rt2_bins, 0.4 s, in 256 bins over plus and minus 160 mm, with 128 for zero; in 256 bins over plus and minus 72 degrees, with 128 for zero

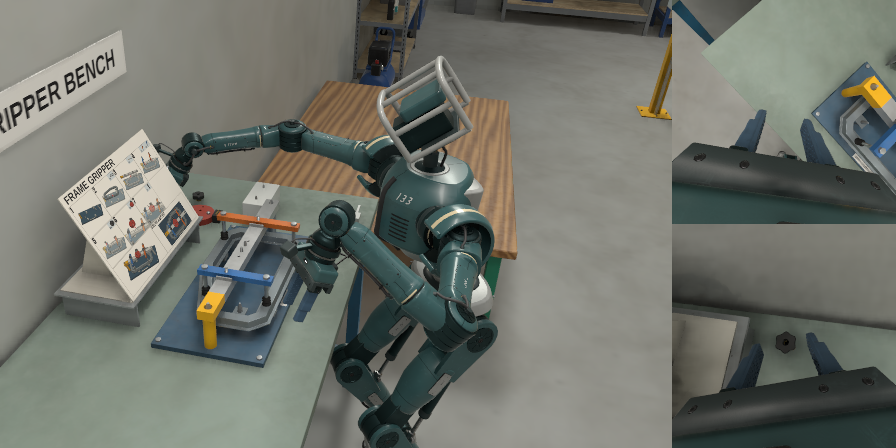R 682 -500 88, 56 -10 -82, -17 -99 0, 61. L 483 344 259, 40 4 -92, 8 -100 0, 49. Base. Camera 779 1351 1086, -30 -80 -51, -95 32 5

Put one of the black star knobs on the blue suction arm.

0 128 128 111 128 128 128 114 128 128 128 128 128 128 141 128 128 128
